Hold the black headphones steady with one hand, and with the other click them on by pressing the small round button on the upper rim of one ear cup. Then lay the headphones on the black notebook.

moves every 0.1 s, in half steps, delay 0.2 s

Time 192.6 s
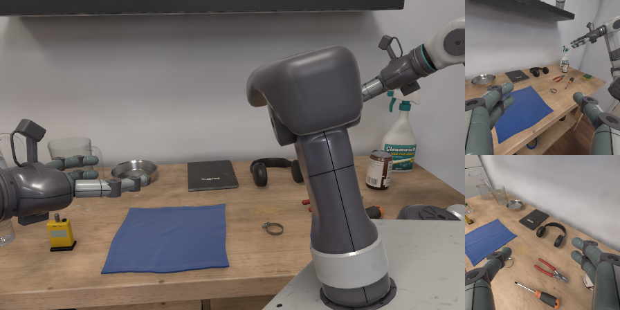C522 R568548450443557559569495572092t500443646i512552647m488552647e653588388 L454556370552523582585497448092t500557646i512449647m488449647e409616263

R477552557488522495500t500508500i500495500m500495500e491476526 L482490537479488511500t500492500i500504500m500504500
R477550557488522495500t500509500i500497500m500497500e486476535 L482490537479488511500t500491500i500503500m500503500
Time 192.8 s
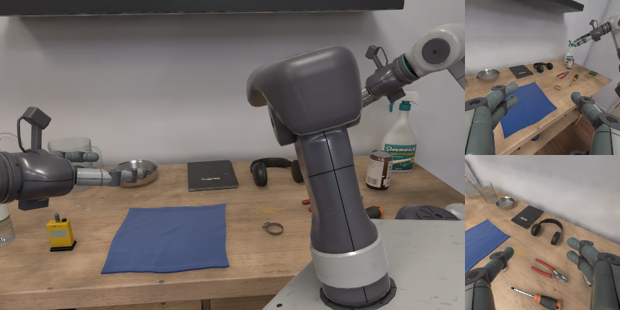C522 R566554457450561561576497565081t500447646i512545647m488545647e653585389 L451556374548531582587496451081t500553646i512455647m488455647e407610266

R477550559488524495500t500501500i500499500m500499500e482474541 L482490537479490511500t500499500i500501500m500501500
R479550557488524495500t500505500i500492499m500492499 L482490535479490511500t500495499i500508499m500508499
